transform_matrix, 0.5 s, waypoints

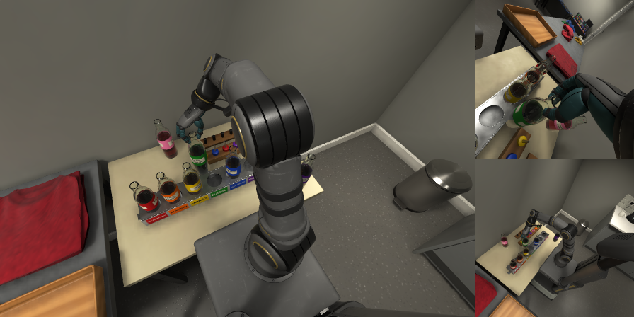R 430 79 251, 1 0 -100, 0 100 0, 18, tips 12 23 104, 18 54 105, 3 53 106. Base. Camera 5 128 733, 51 -24 -83, -43 -90 0
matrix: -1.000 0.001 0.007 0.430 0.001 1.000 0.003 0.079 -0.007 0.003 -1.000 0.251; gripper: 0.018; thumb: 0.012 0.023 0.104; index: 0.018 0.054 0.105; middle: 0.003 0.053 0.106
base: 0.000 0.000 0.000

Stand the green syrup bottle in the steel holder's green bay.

matrix: -1.000 0.000 0.002 0.377 0.000 1.000 -0.002 0.052 -0.002 -0.002 -1.000 0.248; gripper: 0.003; thumb: 0.013 0.039 0.099; index: 0.017 0.044 0.102; middle: 0.003 0.047 0.103
